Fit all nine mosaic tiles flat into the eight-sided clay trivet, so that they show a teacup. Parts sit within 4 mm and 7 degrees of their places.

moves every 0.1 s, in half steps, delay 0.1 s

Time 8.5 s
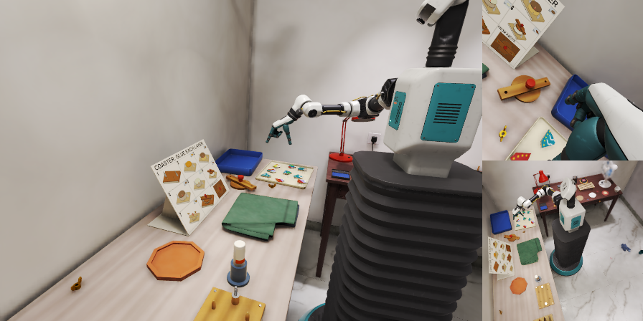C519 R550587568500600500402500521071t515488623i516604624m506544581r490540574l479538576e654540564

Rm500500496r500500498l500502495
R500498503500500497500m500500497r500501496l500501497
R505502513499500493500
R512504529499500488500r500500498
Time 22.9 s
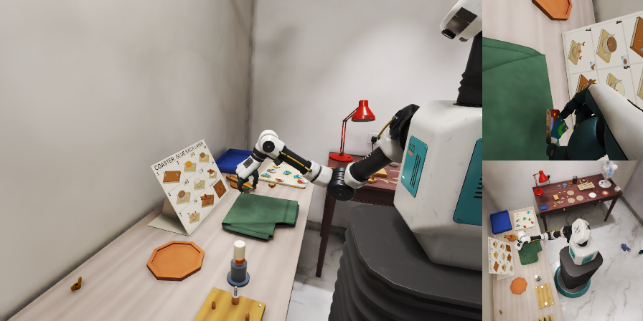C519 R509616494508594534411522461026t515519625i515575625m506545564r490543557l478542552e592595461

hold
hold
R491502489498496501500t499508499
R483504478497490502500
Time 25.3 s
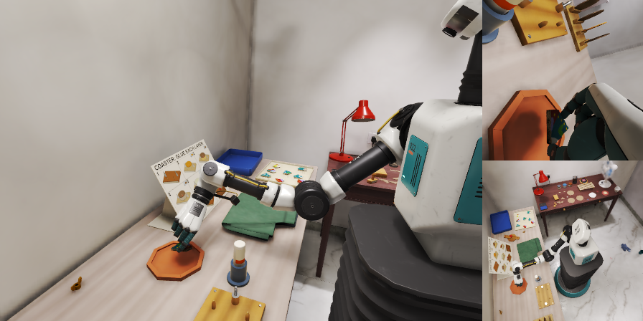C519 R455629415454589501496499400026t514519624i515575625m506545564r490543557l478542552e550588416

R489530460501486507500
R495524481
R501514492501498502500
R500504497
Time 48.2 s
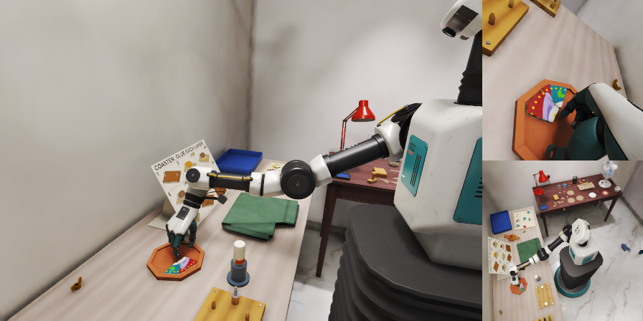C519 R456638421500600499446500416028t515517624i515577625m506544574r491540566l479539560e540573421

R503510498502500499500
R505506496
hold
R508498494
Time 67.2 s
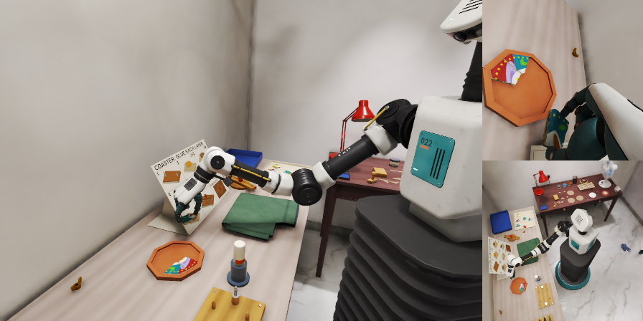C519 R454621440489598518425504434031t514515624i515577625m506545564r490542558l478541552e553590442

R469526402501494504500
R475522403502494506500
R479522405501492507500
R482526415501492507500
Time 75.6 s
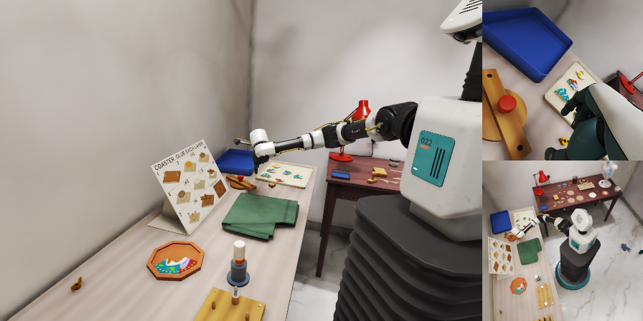C519 R522617549503599510520490597034t515513625i515581626m506543575r490540566l479539560e597561505

R547510547505538509500
R547510544505538509500
R546510540505540509500
R546510535505538509500
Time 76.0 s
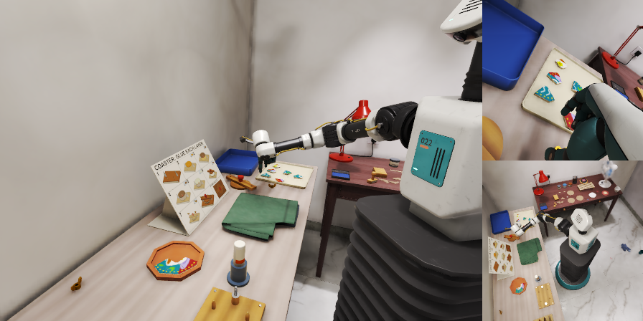C519 R533620561499599513550489586034t515513625i515581626m506543575r490540566l479539560e597560506

R546510533506538511500
R548510529506538511500
R547510524505538509500
R546510523505538509500
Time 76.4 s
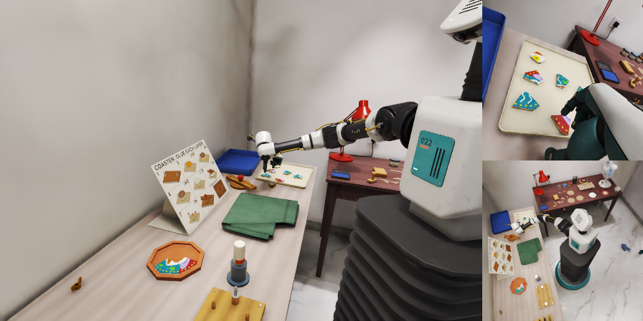C519 R542623569496598517572491568034t515513625i515581626m506543575r490540566l479539560e597561505

R546514520505540509500
R546518517506540511500
R545522513506538511500
R543526510505534509500
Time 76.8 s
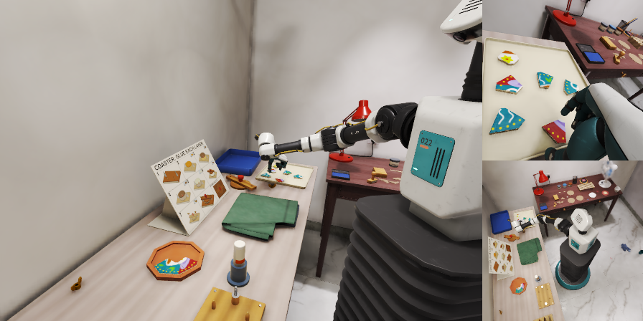C519 R550627573494598521588495548034t515513625i515581626m506543575r490540566l479539560e595564504

R538528506503532508500
R530528502502524506500
R519526498501514504500
R512516496501508502500
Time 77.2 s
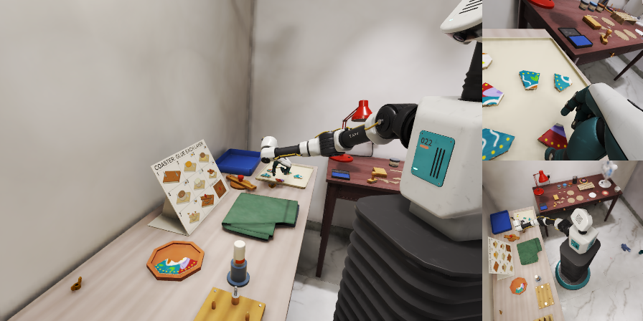C519 R557634576494597525596500526034t515513625i515581626m506543575r490540566l479539560e593569501

R503506495
hold
hold
hold
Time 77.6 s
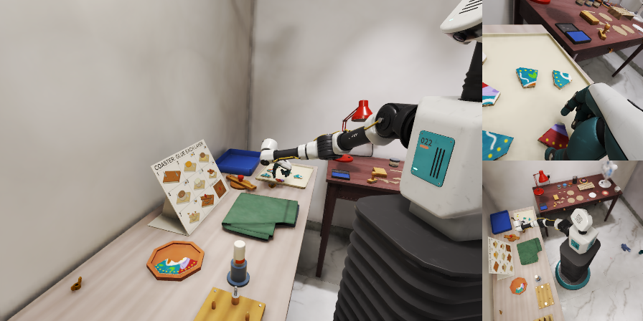C519 R558637576494597525597500524034t515513625i515581626m506543575r490540566l479539560e590572499

R505494496
hold
R505504493500498500500
R505512491
R505516491
R504514492
R502508493
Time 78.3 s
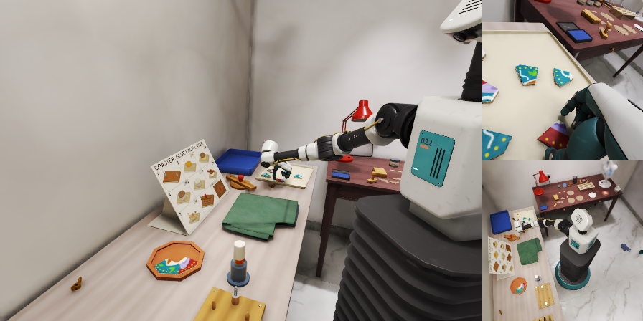C519 R558639576494597525597500525034t515513625i515581626m506543575r490540566l479539560e590573498

R503502495
hold
hold
hold
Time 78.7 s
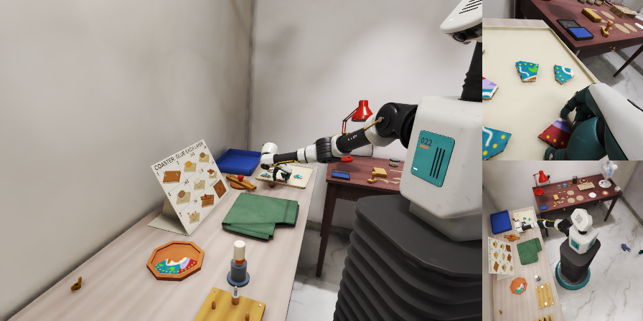C519 R558641575494597525597500525034t515513625i515581626m506543575r490540566l479539560e589574496

hold
hold
R502494493
R504494492
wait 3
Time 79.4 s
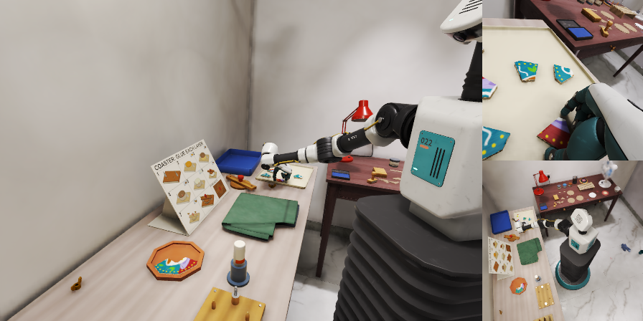C519 R558641575494597525597500525034t515513625i515581626m506543575r490540566l479539560e589574497

Rt500506500i500495500
hold
Ri500495500
Rt500504500i500494500
Rt500504500i500494500
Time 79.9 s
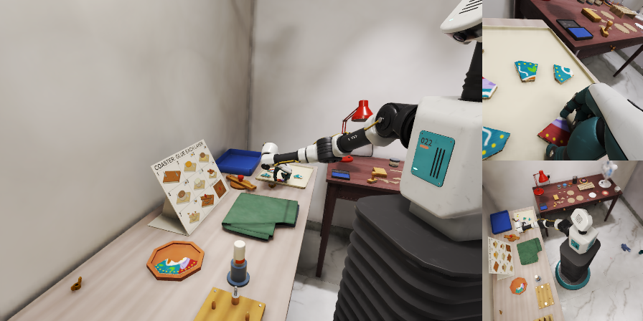C519 R558641575494597525597500525026t515518625i515576626m506543575r490540566l479539560e590574497

Rt500501500i500498500
Rt500506499i500494499m500500498r500500498l500500499
Rt500508498i501493498m500500497r500500497l500500497
Rt500510498i501491498m500500497r500500497
Rm500500497r500500497l501500497
Rt501509499m500500497r500500497
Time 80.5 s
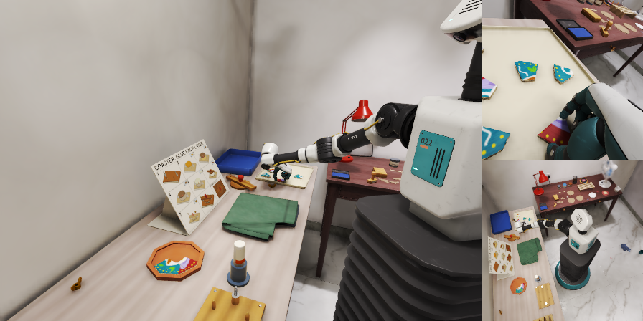C519 R558641575494597525597500525024t515520624i515573625m506543572r490540564l479539557e589574497

Rt501508499m500500497r500500497l501501498
Rm500500497r500500497l500500498
R502492496
R500484497502498499500m500500497r500501498l500501498
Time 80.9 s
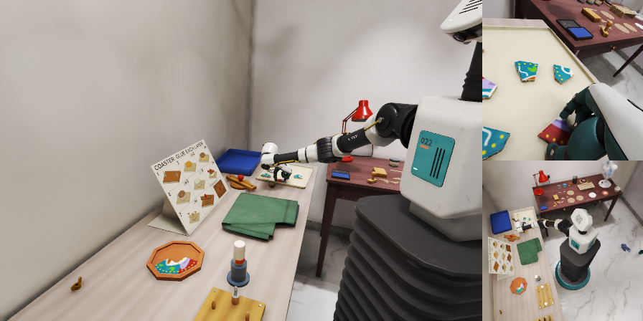C519 R558641575494597525597500525024t515520624i515573625m506543568r490540560l479540554e589574497

R498470497502496499500
R486452495500490500500
R474436493499482498500m500501499r500501499
R457432488499472498500
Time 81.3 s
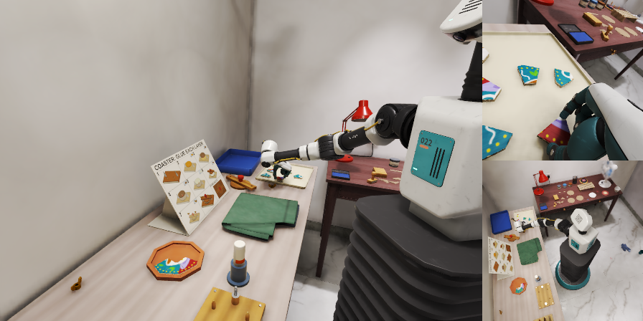C519 R557637575493597525596499528024t515519624i515573625m506543565r490541558l479541553e593571500

R444434483496464498500
R438442480496462498500
R437450475496460498500
R441462470496460498500
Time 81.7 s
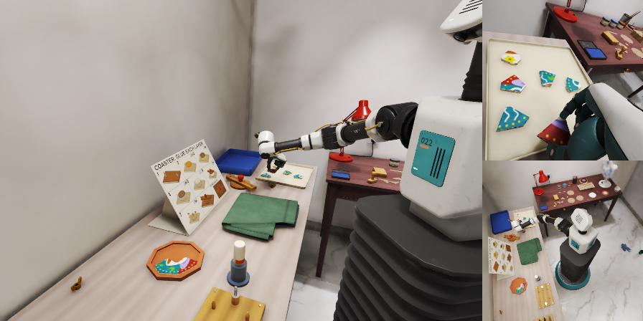C519 R545624573489597521587499550024t515519624i515573625m506544564r490541558l479541552e596562505

R441466467497460500500
R443472463497460500500
R444476458496460498500
R445482452496460498500
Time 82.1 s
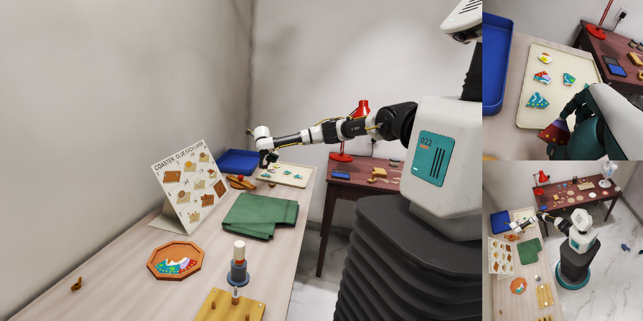C519 R532618566486598515569499572024t515519624i515573625m506544564r490541558l479541552e596556507

R445486446496460498500
R447488442496460498500
R449490438496460498500
R450494433496460501500
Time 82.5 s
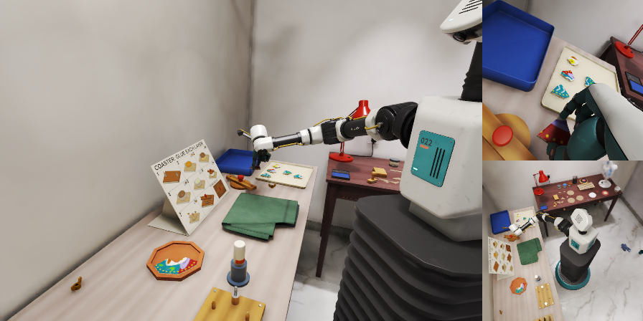C519 R521616556484598508546500589024t515519624i515573625m506544564r490541558l479541552e595558506

R451494427496460501500
R454494425496460501500
R452496423496460501500
R452496419497460502500
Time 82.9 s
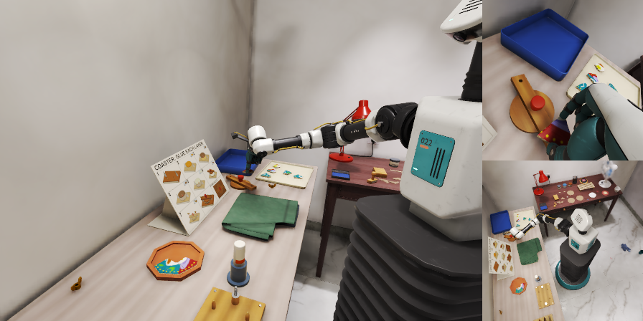C519 R510615541483599500518503598024t515519624i515573625m506544564r490541558l479541552e595562505

R455496416497460502500
R456494415498460504500
R457494412498460504500
R457496409498460504500
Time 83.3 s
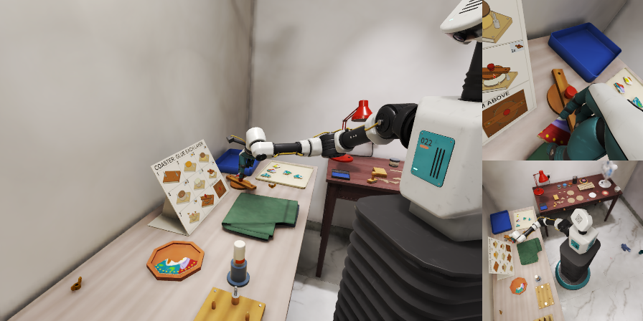C519 R500615524483598493489505599024t515519624i515573625m506544564r490541558l479541552e593571500

R457498406498460504500
R455502403498460504500
R456504402498460504500
R458506401498460504500
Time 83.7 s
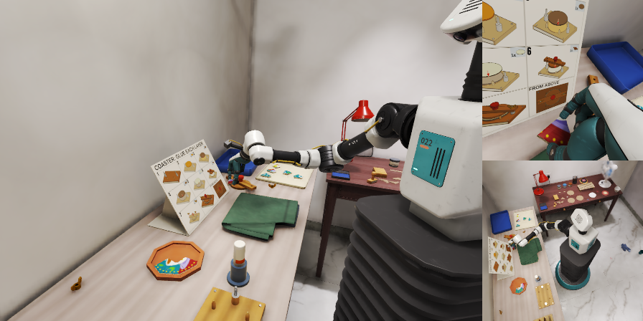C519 R492615507483598488465505593024t515520624i515573625m506544564r490541558l479541552e589583490

R458508398498460501500
R459510395498460501500
R459512395498460501500
R462512400498460501500
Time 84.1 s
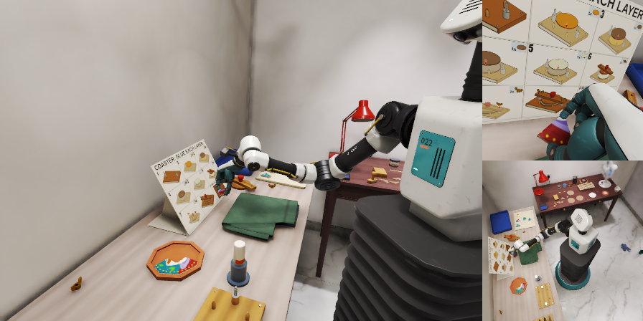C519 R482617484487597481437506577024t515520624i515573625m506544564r490541558l479541552e581594474

R464514399498460501500
R467514399498460501500
R470514399498460501500
R473512404498460501500
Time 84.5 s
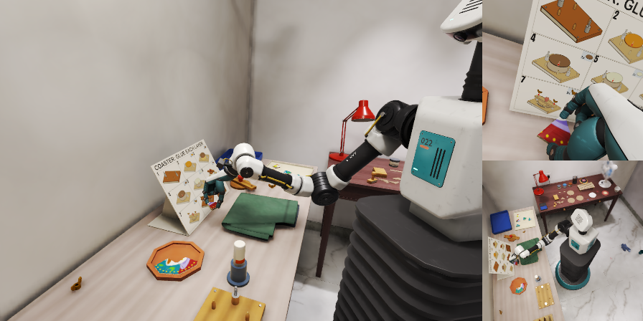C519 R475620466491597478419506559024t515520624i515573625m506544564r490541558l479541552e574600458

R474514406500460503500
R476514407500460503500
R477516406498460504500
R480518409499460506500
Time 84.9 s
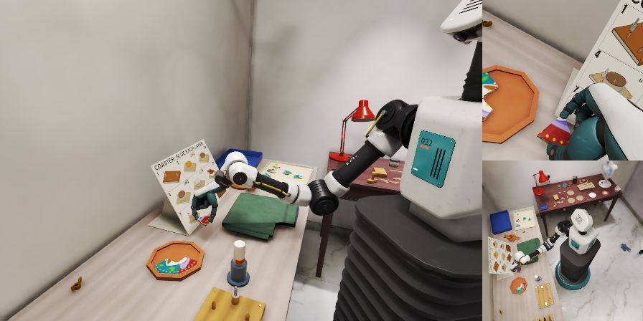C519 R468624443498597476405506530024t515520624i515573625m506544564r490541558l479541552e569601444

R483522410499460506500
R486526420499466506500
R489530435498472507500
R495530458498482504500
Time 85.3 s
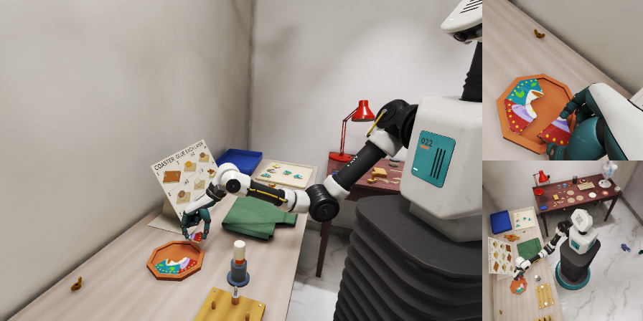C519 R463629425502597475400502503024t515520624i515573625m506544564r490541558l479541552e565600434

R499524476500490503500
R500514490500496503500
hold
hold
